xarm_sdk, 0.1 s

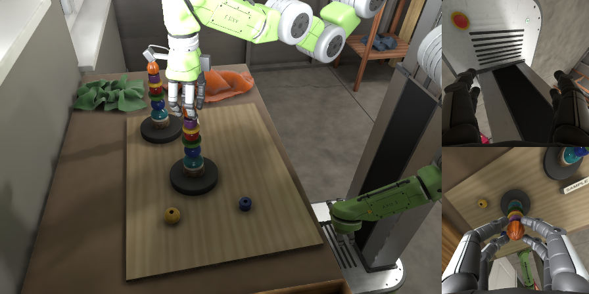R 587 59 1045, -1 0 -100, -39 -92 0, 19, tips 18 -17 147, 18 17 147, -18 20 146, -18 -19 146. L 88 67 507, -33 -46 -82, 4 -88 48, 126, tips 18 74 147, 18 -74 147, -18 -74 147, -18 74 147. Base. Camera 624 698 1489, -13 -74 -66, -99 17 0
right.set_servo_cartesian([587.1, 59.1, 1045.2, 179.9, 0.4, -23.2])
right.set_gripper_position(126)
right.move_thumb(18.4, -17.4, 146.6)
right.move_index(18.4, 17.3, 146.5)
right.move_middle(-18.4, 19.6, 146.3)
right.move_ring(-18.4, -18.8, 146.3)
left.set_servo_cartesian([88.2, 67.2, 507.5, 150.0, 17.8, -7.7])
left.set_gripper_position(850)
left.move_thumb(18.4, 74.0, 146.6)
left.move_index(18.4, -74.1, 146.5)
left.move_middle(-18.4, -74.1, 146.5)
left.move_ring(-18.4, 74.1, 146.5)
base.move(0.0, 0.0, 0.0)

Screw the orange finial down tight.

right.set_servo_cartesian([587.1, 58.4, 1044.7, 179.9, -0.1, -22.4])
right.set_gripper_position(67)
right.move_thumb(18.4, -12.5, 146.6)
right.move_index(18.4, 12.3, 146.5)
right.move_middle(-18.4, 15.6, 146.3)
right.move_ring(-18.4, -14.8, 146.3)
left.set_servo_cartesian([88.4, 67.2, 507.5, 150.0, 17.8, -7.7])
